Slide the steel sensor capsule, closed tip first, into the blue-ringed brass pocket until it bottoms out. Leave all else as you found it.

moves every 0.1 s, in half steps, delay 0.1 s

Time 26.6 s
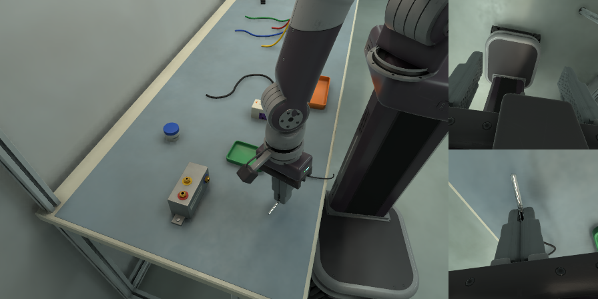C548 R528632338509599489434514574005e545511358 L615616278500600499401500517094e644508316

R474500514494558498500
R469502514494558500500
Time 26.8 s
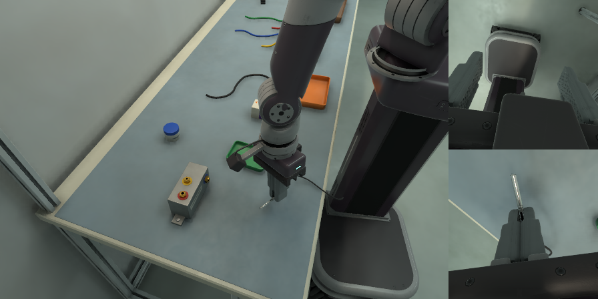C548 R526632339508599486448516584005e544511359 L615616278500600499401500517094e644508316

R464504516494558500500
R458504514494556500500
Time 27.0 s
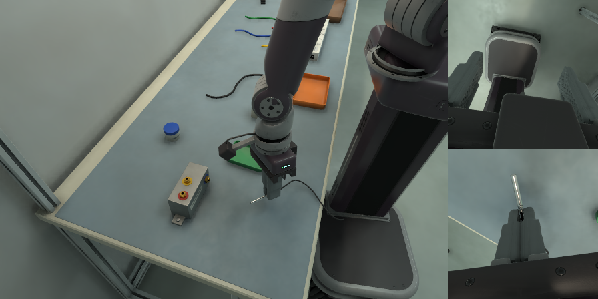C548 R523633341505598482468519593005e543512362 L615616278500600499401500517094e644508316

R456504515494556500500
R454502515493558502500
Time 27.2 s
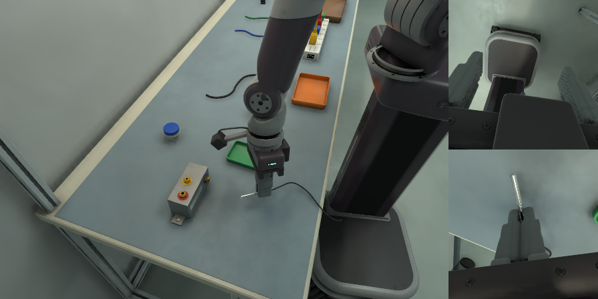C548 R516634343501598478494522597005e541514365 L615616278500600499401500517094e644508316

R454502515493556502500
R456500514496544500500e476504508 Le500502500
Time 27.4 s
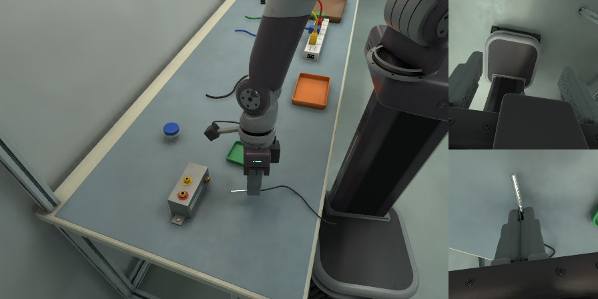C548 R511634344495597476515524596005e540515367 L615616278500600499401500517094e644508316

R461500513497532501500e471502504
R472500511499518502500e477502504 Le498500499
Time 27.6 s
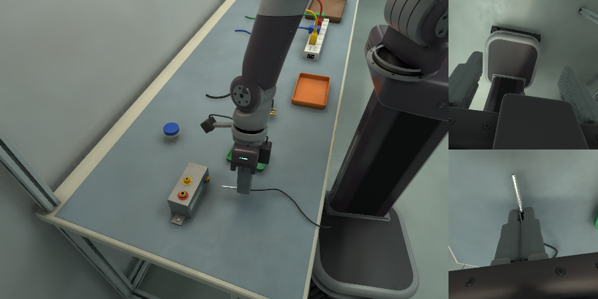C548 R508634345493597475527526593005e538515367 L615616278500600499401500517094e644508316

R482498508
R492498505
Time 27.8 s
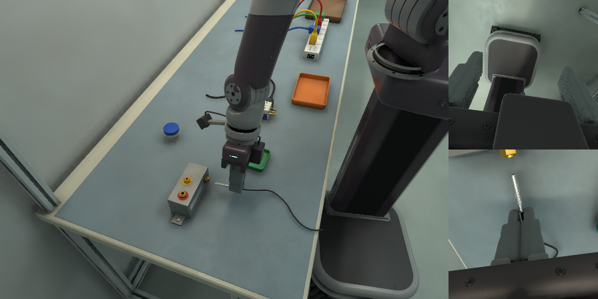C548 R503635347491597476535526590005e535515368 L615616278500600499401500517094e644508316

R497496503500500500500
hold
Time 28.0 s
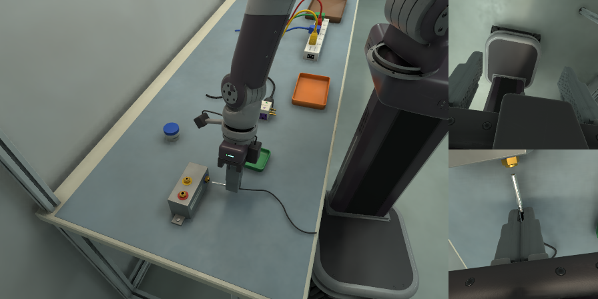C548 R503635347490597476534526590005e534515368 L615616278500600499401500517094e644508316

hold
hold
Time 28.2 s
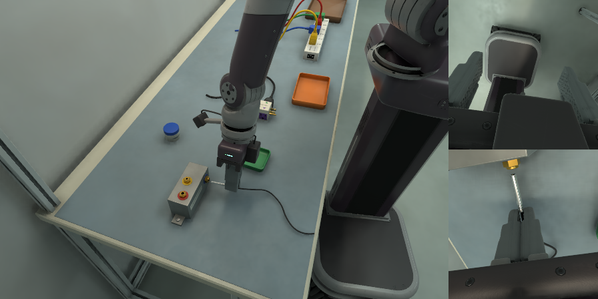C548 R502634347490597476535526590005e534515368 L615616278500600499401500517094e644508316

hold
hold
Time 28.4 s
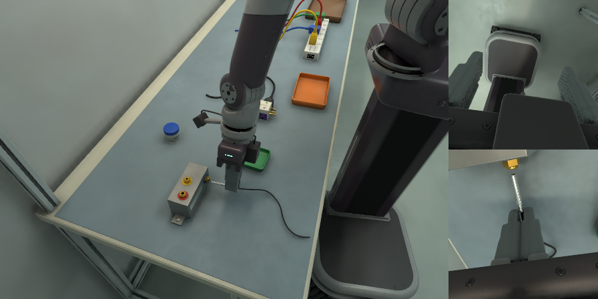C548 R502635347491597476535526590005e534515368 L615616278500600499401500517094e644508316

R501498503498502499500
hold
R499498504500502500500
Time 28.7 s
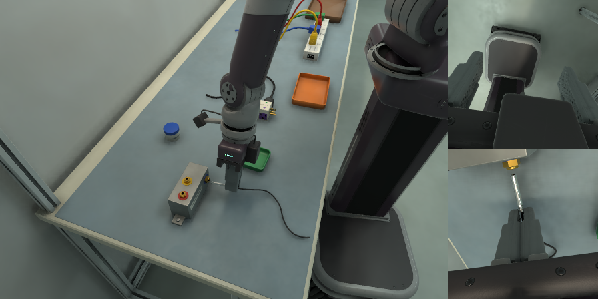C548 R502635347491596475536526590005e534515368 L615616278500600499401500517094e644508316

R499498504
hold
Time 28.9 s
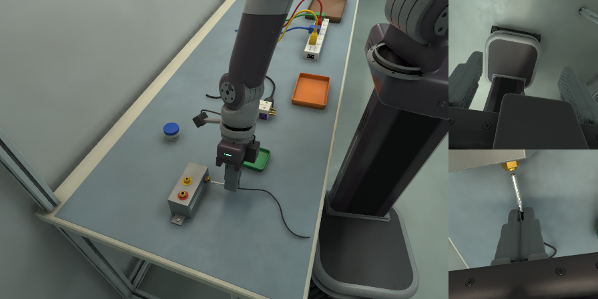C548 R502635347491597476536526590005e533515368 L615616278500600499401500517094e644508316

hold
hold
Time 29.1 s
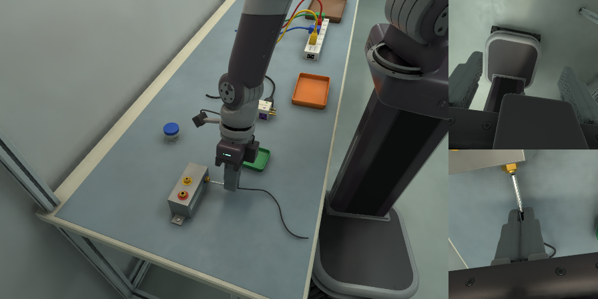C548 R502635347491597476536526590005e533515368 L615616278500600499401500517094e644508316

R499498502
hold
R497498501
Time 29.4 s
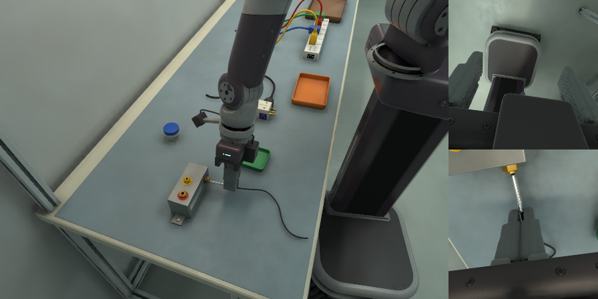C548 R501635347491597476536526590005e533515368 L615616278500600499401500517094e644508316

R497498503
R496498505
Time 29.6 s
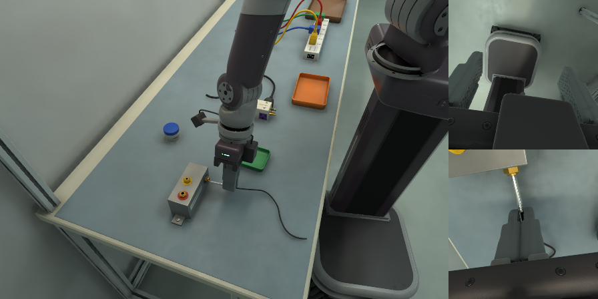C548 R501635347491597476536526590005e533515368 L615616278500600499401500517094e644508316

hold
hold
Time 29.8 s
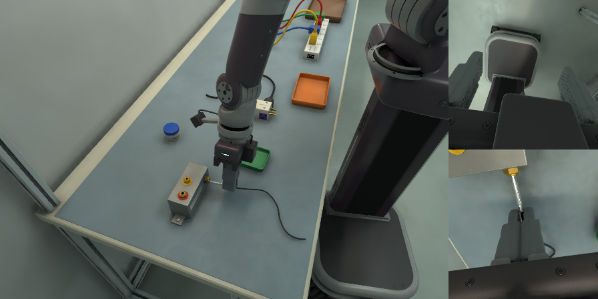C548 R501635347491597475536526590005e532515368 L615616278500600499401500517094e644508316

hold
R497498501501502503500
R499496502
